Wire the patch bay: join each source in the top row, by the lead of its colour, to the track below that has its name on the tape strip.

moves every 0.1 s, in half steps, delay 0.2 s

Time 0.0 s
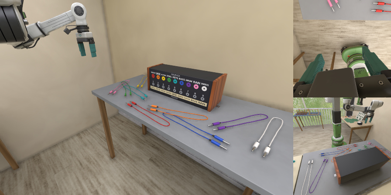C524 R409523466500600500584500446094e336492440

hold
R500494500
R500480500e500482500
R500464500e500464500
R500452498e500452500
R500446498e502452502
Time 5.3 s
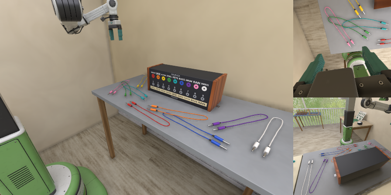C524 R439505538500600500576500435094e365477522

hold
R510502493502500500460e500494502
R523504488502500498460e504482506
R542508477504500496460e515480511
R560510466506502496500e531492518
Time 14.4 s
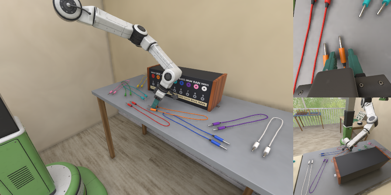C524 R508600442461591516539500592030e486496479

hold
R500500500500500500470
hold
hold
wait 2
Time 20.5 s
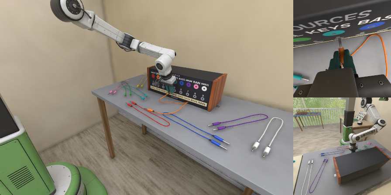C524 R538585462528591529572500431012e465506500

R507500508
R513500513
R519498519
R522498522e504490502
R517498517
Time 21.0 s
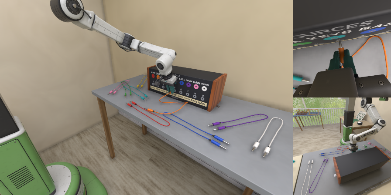C524 R539586463528592529572500431012e465505500

R515498515502500496500
hold
hold
hold
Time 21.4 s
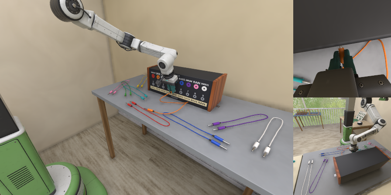C524 R541586465526592528572500431012e466505500

R520498521
R526498528
R524498526
R517498517
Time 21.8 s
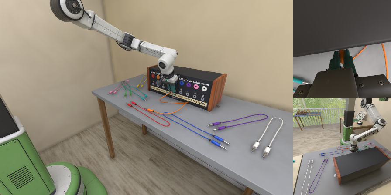C524 R541586465526592528572500431012e466505500

R511498509
R504498502
R502498502
hold
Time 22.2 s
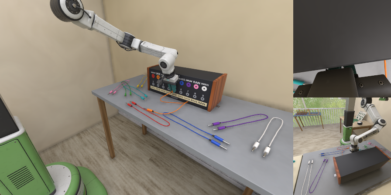C524 R543586466526592528572500431012e466505500

hold
R502498502502500498518
hold
hold
hold
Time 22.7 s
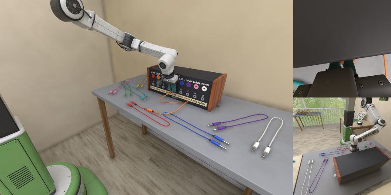C524 R543586466528592529572500431012e466505500

R500498500
hold
R498494498
R492486497500504500500
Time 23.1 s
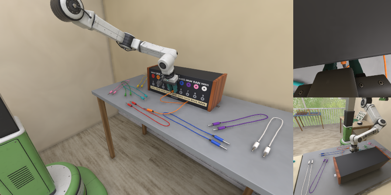C524 R543586467528591529572500431030e466505500

R482474495500514500500e490480523
R470464496502526502500
R458458499502542502500
R444462508504558502500e446456564
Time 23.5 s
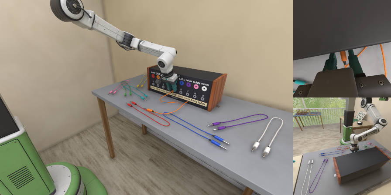C524 R541583466530591528569500428030e465503502

R435472517504568502500e437446569
R429486521506574502500e431444565
R428496525506576502500e428442559
R428504529506576502500e432438551
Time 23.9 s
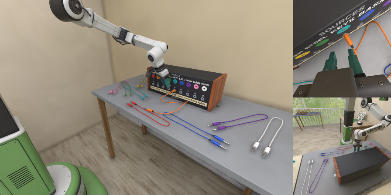C524 R532576467537591519543502410030e455494515

R430510531504576500500e439432543
R430514531504576500500e452426534
R430518531504576498500e479416520
R430524531504576498500e510408505
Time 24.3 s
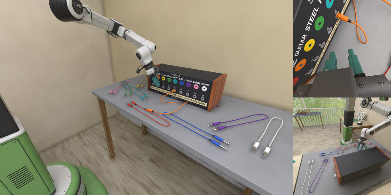C524 R515576473542591499482507402030e440481526

R444522528504564498500e537416491
R463516521502542498500e537446487
R477514512500526498500
R481514509502520498500e500500500
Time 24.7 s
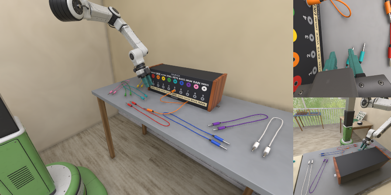C524 R501580480538590480436510424030e440464528

R483514509502520498500e457528517
R481516509502518500500e437544523
R484516507500514500500e445546516
R492508503500508498500e465532509
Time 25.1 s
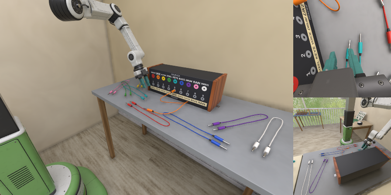C524 R496583482535590475424512436030e440462528

Re486512503
R500500498
hold
hold
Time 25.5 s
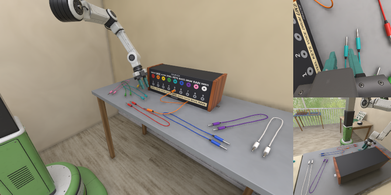C524 R494585483534590473420513441030e432468530

R500512498
R500524496500502500500e490536499
R500542494e470564500
R500554496498502500500e460582497
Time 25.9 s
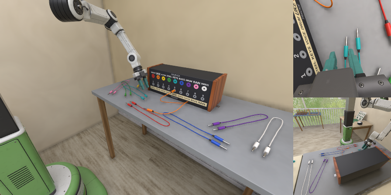C524 R494586483534590473420513441030e433469530

R500552498e461580493
R502540500e467564490
R500526500e475546492
R500516500e485530493
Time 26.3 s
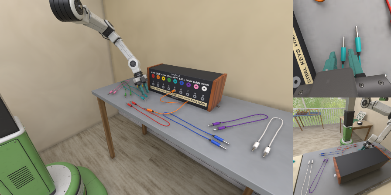C524 R494597482533590471419512443030e426484529

R500506500e492514497
Re498504498
hold
R500500500
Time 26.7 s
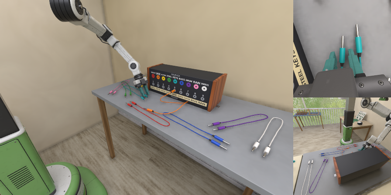C524 R495600482534590471419512443030e422491528

hold
R500500500500500500470
hold
hold
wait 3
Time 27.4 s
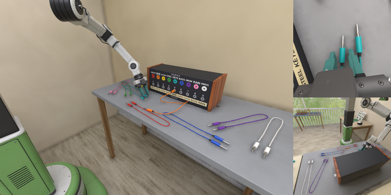C524 R495600482534590471419512442029e422491528

hold
hold
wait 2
R500488498500498502500e496496502
R500474498500492502500e488490505
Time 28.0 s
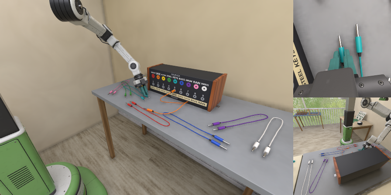C524 R495600482534590471419512442013e422491528

R500454500500480500500e473486508
R502440500498468502500e450498506
R502428500498450504500e426524497
R504420500498436504500e425538489
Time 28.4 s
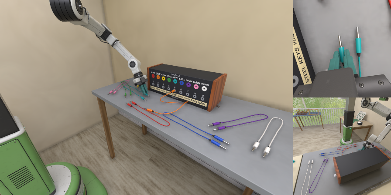C524 R495595482535590474423511437013e419490529

R504418498496426504500e443538486
R506422494496424504500
R509434485496422502500
R512450477496422500500
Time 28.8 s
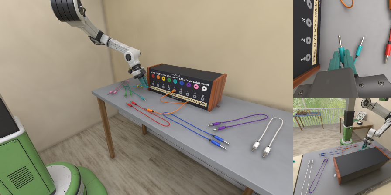C524 R495579482541591488456508411013e404496527

R521480478494422500500
R527510484494424500500
R532540500494424500500e546582445
R533558514494426500500e542574443
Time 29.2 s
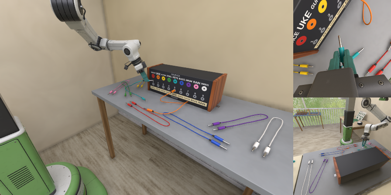C524 R498569479541591509510505401013e406509521

R532562522496436500500
R528554524498448498500
R520540521498466498500
R513526515498482498500
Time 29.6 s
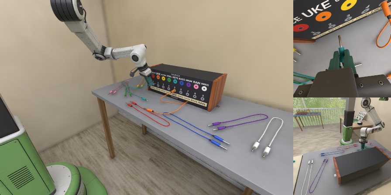C524 R505579481532592525559501419013e414525509

R506512506500492500500
hold
R500500498500500500500
hold
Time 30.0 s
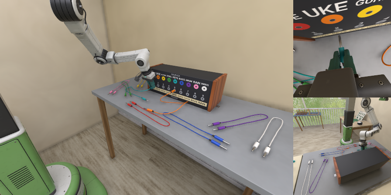C524 R508585485528592529572500431013e416529505

hold
R504498504
R509496509
R511496513
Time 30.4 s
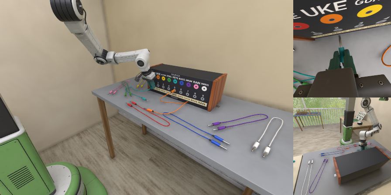C524 R508585484528592529572500431013e416530504

R513498513
R513498513
R511500509
hold
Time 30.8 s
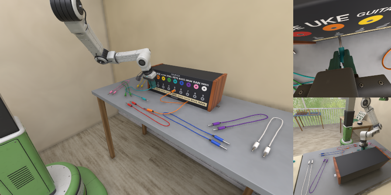C524 R510585487528592529572500431013e418529505

R502498502
hold
hold
R507500508
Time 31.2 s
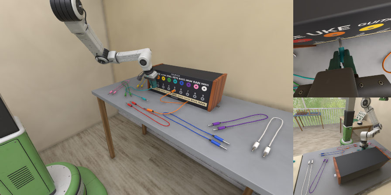C524 R511585488528592529572500431013e419529505

R513498515
R519498519e513490507
R524498524e515488509
R526498528
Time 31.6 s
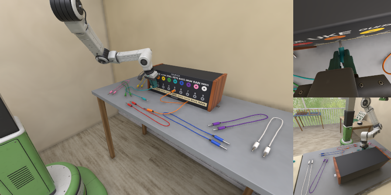C524 R512585489527592528572500431013e419528505

R528496532
R522496524
R513496515
R504496506
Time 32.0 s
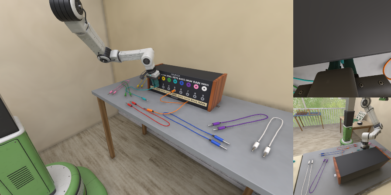C524 R516585492526593527572500430013e422527506

R498496500
R498496498
hold
hold
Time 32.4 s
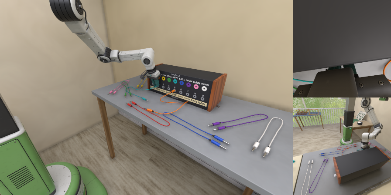C524 R516585493527592528572500431013e422527506

R498498498500500500517
hold
hold
hold
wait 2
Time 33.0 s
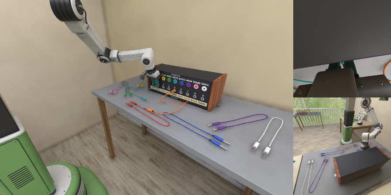C524 R516585493528592529572500431019e421527506

R498494498
R496486494500504500500
R491476489500512500500
R485468483498524502500
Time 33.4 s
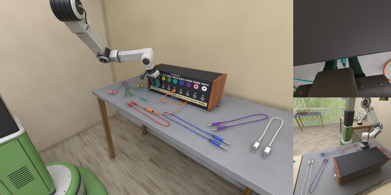C524 R516585492528592529572500431030e421527506

R478464476498540502500e478468532
R474466472498556504500
R469474466496564506500
R467482464496570506500
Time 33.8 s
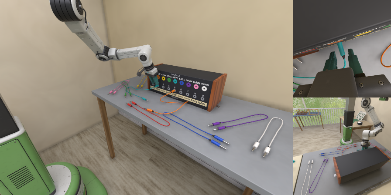C524 R513578489532592523559500419030e418523510

R465494464498572506500
R461502465499572508500
R461510465499572508500e492454529
R461516467500572506500e498456526
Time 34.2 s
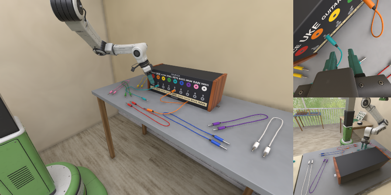C524 R506575482535594505513500401030e412514518

R462524469502570506500
R464528471502570506500
R468530474502564506500
R472532480502554506500
